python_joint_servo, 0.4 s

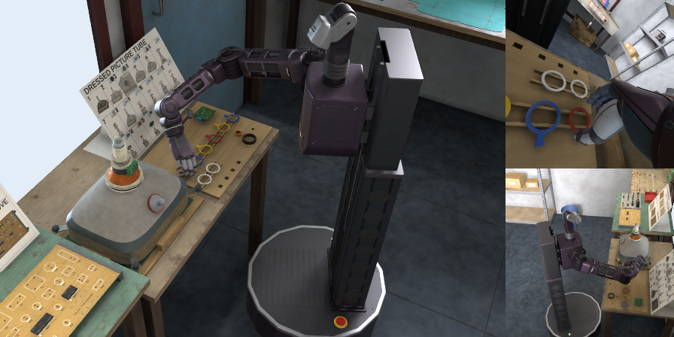R joints 72 30 -92 75 117 -70 -91, 469 -48 742, 2 4 -100, -58 82 2, 52, tips 13 7 104, 18 71 105, 3 72 105, -10 72 102, -23 74 92. Torso joints 562. Base. Camera 255 1304 2067, 0 -72 -70, -100 -3 3
arm.servo_j([1.265, 0.520, -1.600, 1.308, 2.047, -1.228, -1.590])
arm.gripper.move(0.052)
arm.move_thumb(0.013, 0.007, 0.104)
arm.move_index(0.018, 0.071, 0.105)
arm.move_middle(0.003, 0.072, 0.105)
arm.move_ring(-0.010, 0.072, 0.102)
arm.move_little(-0.023, 0.074, 0.092)
torso.move(0.562)
base.move(0.000, 0.000, 0.000)

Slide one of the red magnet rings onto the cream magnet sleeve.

arm.servo_j([1.234, 0.506, -1.599, 1.272, 2.035, -1.217, -1.620])
arm.move_index(0.018, 0.072, 0.105)
